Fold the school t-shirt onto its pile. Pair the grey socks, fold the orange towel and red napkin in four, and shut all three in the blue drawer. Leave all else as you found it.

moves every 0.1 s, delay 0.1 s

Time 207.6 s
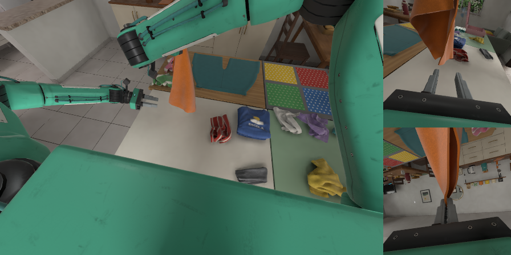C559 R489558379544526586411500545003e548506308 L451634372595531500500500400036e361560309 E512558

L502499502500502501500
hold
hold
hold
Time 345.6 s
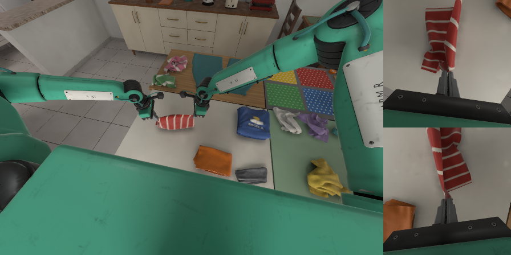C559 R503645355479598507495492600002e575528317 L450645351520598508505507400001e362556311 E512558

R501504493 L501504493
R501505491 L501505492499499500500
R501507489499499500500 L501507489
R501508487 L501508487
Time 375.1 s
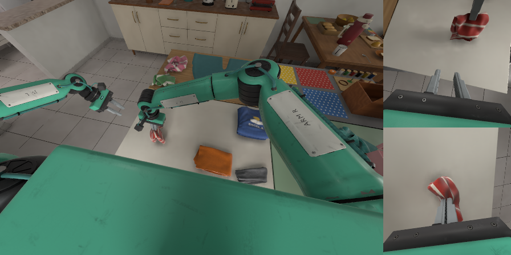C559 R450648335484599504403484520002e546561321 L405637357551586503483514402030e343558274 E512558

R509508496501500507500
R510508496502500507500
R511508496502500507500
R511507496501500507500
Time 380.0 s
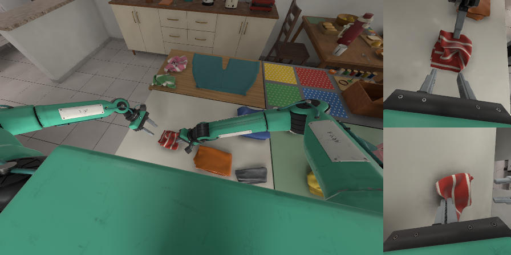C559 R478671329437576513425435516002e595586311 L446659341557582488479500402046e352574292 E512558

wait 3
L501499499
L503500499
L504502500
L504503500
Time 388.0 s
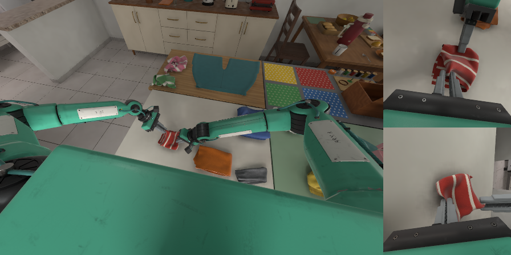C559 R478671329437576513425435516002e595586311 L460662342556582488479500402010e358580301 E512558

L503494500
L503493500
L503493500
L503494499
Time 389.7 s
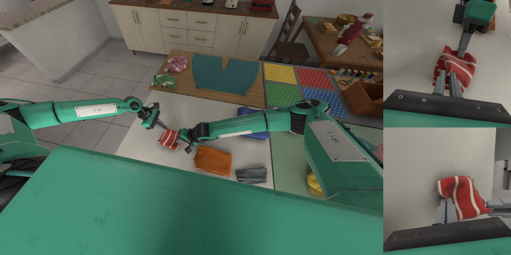C559 R478671329437576513425435516002e595586311 L461658342556582489480500402010e358579301 E512558

L496503499
L497503499
L498503499
L498503499
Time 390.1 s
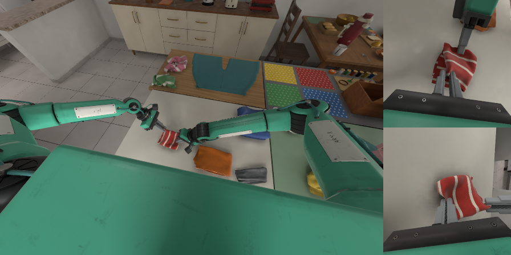C559 R478671329437576513425435516002e595586311 L459660342556582489480500402010e357579300 E512558

L498503500
L498504500
L499504500
L499504500
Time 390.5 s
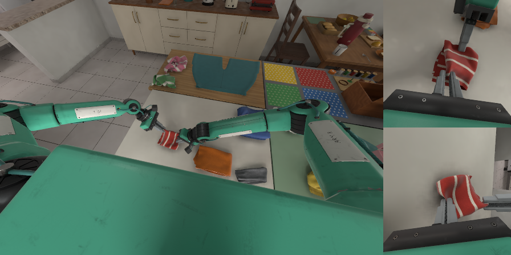C559 R478671329437576513425435516002e595586311 L458662343556582489480500402010e357579300 E512558

L499505500
L500504500
L501504500
L501503500
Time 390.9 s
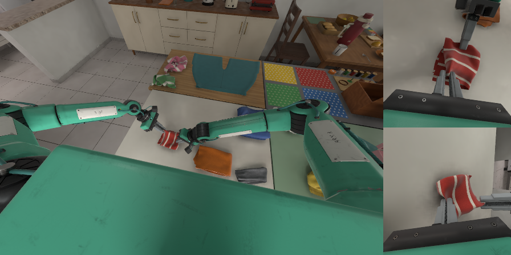C559 R478671329437576513425435516002e595586311 L458664343556582489480500402010e358580300 E512558

L500502500
hold
hold
L501499499
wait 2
L501501500
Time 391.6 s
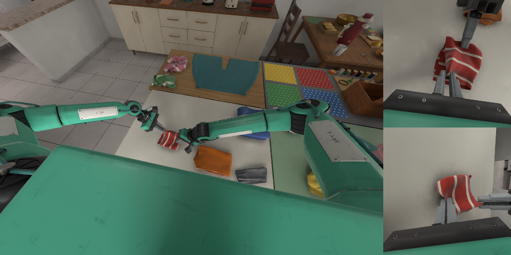C559 R478671329437576513425435516002e595586311 L458665344556582489480500402010e358581300 E512558

L500503500
L499505500
L499505501
L500505500500500501500
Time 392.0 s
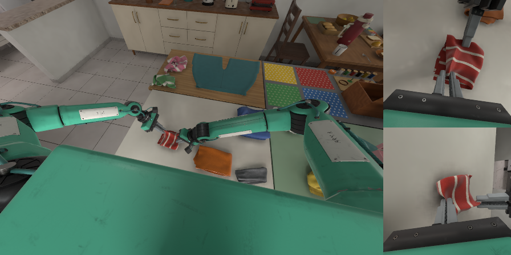C559 R478671329437576513425435516002e595586311 L457667344556582488480500402010e359582301 E512558

L500503500
hold
hold
L500499498500500500526
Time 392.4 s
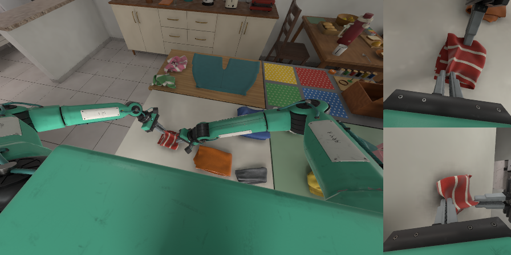C559 R478671329437576513425435516002e595586311 L457668345556582488480500402010e359582301 E512558

hold
L501499499
hold
hold
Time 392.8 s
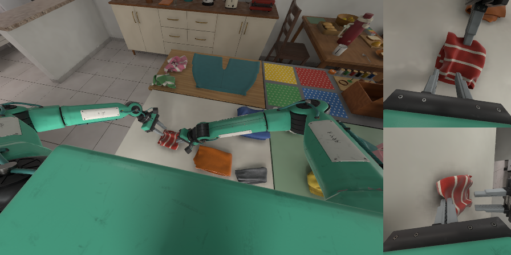C559 R478671329437576513425435516002e595586311 L457668345556582488480500402036e359582301 E512558

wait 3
L499496499
L497494500500501500500
L494491501
L492488501
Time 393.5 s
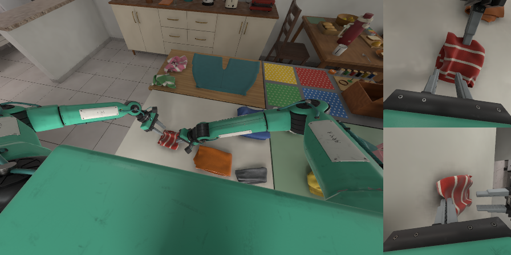C559 R478671329437576513425435516002e595586311 L455666345556582488479500402036e358581300 E512558

L490485501
L488483501
L486482500
L486483498
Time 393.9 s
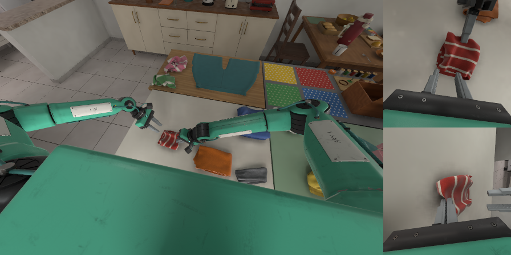C559 R478671329437576513425435516002e595586311 L450660346556582488479500402036e355577297 E512558

L488486498
L490489498
L493491498
L495493498
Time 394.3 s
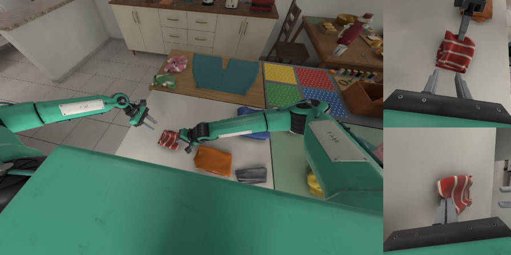C559 R478671329437576513425435516002e595586311 L445655345556582488479500402036e352574294 E512558

hold
hold
hold
R501499500
R501499502 B497500500
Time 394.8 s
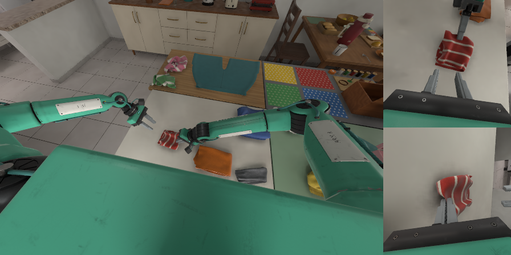C559 R478671329437576513425436516002e595586311 L444654345556582488479500402036e352573293 E512558

R502499505 B494500500
R503499506 B492501500
R503498508 B490501500
R503499511 B487501500
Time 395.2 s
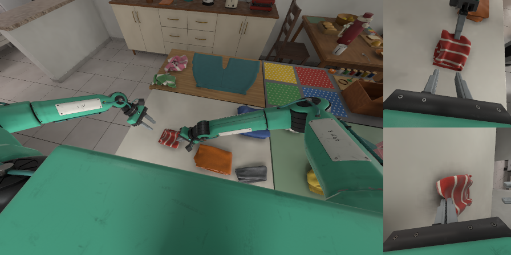C559 R479671332437576513425435516002e595585312 L444654345556582488479500402036e351573293 E512558

R504499512e493485507 B486501500
R505499512e493484507 B486501500
R504499512e491484507 B486500500
R505499512e490485507 B486500500
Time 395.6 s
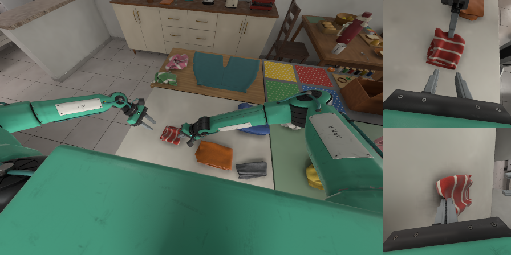C559 R480671338437576513425435516002e593580315 L444654345556582488479500402036e352573293 E512558

R504499510e491486506 B487501500
R504499509e492488505 B489501500
R502499507e491489505 L500499499 B492501500
R502499505e492492504 B494500500
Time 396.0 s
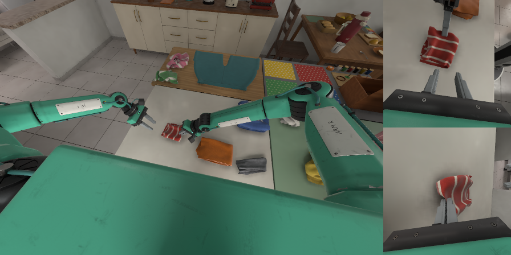C558 R482671343437576513425435516002e589573317 L444654345556582488479500402036e352573293 E512558

Re496495502
hold
hold
hold
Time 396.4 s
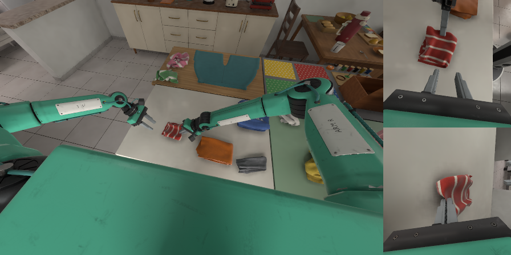C559 R482671344437576513425435516002e588572317 L444654345556582488479500402036e351573292 E512558

hold
hold
hold
hold
Re503506498
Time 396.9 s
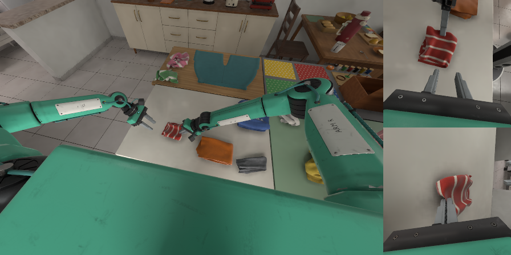C559 R482671344437576513425436516002e588572317 L444654345556582488479500402036e351573292 E512558

Re510520493
Re516530488
Re516536485
Re514537483
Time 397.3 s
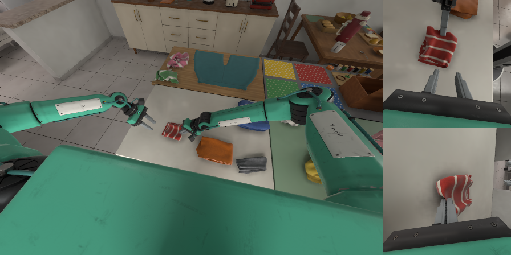C559 R482671344437577513425436516002e593579314 L444654345556582488479500402036e352573292 E512558

Re512537481
Re509537480
Re506537480
Re503526485
